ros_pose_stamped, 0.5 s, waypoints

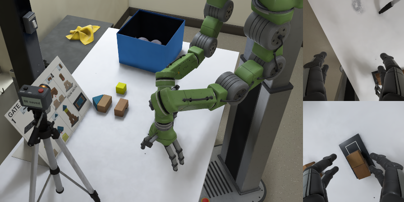R 347 -51 81, -7 -23 -97, -45 88 -17, 81, tips 18 -49 147, 18 48 147, -18 48 147, -18 -48 147. L 479 313 249, 0 0 -100, 54 -84 0, 126, tips 18 74 147, 18 -74 147, -18 -74 147, -18 74 147. Base. Camera 786 1124 1297, -23 -70 -67, -95 30 1
right_pose: {position: {x: 0.3474, y: -0.0507, z: 0.0812}, orientation: {x: 0.227, y: -0.967, z: 0.103, w: 0.058}}
right_gripper: {position: 0.0812}
right_thumb: {thumb_x: 0.0184, thumb_y: -0.0488, thumb_z: 0.1469}
right_index: {index_x: 0.0184, index_y: 0.0484, index_z: 0.1469}
right_middle: {middle_x: -0.0184, middle_y: 0.0485, middle_z: 0.1470}
right_ring: {ring_x: -0.0184, ring_y: -0.0484, ring_z: 0.1469}
left_pose: {position: {x: 0.4790, y: 0.3129, z: 0.2495}, orientation: {x: 0.960, y: 0.279, z: 0.001, w: 0.002}}
left_gripper: {position: 0.1261}
left_thumb: {thumb_x: 0.0184, thumb_y: 0.0740, thumb_z: 0.1466}
left_index: {index_x: 0.0184, index_y: -0.0741, index_z: 0.1465}
left_middle: {middle_x: -0.0184, middle_y: -0.0741, middle_z: 0.1465}
left_ring: {ring_x: -0.0184, ring_y: 0.0741, ring_z: 0.1465}
base: {forward: 0.0000, left: 0.0000, turn_left: 0.000}

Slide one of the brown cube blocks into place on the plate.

right_pose: {position: {x: 0.3476, y: -0.0508, z: 0.0739}, orientation: {x: 0.407, y: -0.891, z: 0.103, w: 0.172}}
right_gripper: {position: 0.0697}
right_thumb: {thumb_x: 0.0184, thumb_y: -0.0437, thumb_z: 0.1469}
right_index: {index_x: 0.0184, index_y: 0.0407, index_z: 0.1469}
right_middle: {middle_x: -0.0184, middle_y: 0.0413, middle_z: 0.1470}
right_ring: {ring_x: -0.0184, ring_y: -0.0407, ring_z: 0.1469}
left_pose: {position: {x: 0.4789, y: 0.3130, z: 0.2494}, orientation: {x: 0.960, y: 0.279, z: 0.001, w: 0.002}}
base: {forward: -0.0002, left: 0.0000, turn_left: 0.000}
